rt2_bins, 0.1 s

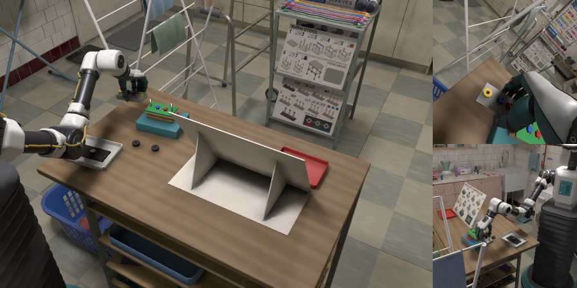R 642 -300 115, 0 0 -100, 98 -22 -1, 42, tips 16 18 124, 21 75 126, 4 75 125, -13 74 122, -28 71 109. Base. Camera -614 -804 993, 75 11 -65, 14 -99 -1

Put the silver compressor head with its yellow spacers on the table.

0 129 133 112 128 128 128 185 128 127 128 128 128 128 128 128 128 128 128 128 128 128 128 128 128 128
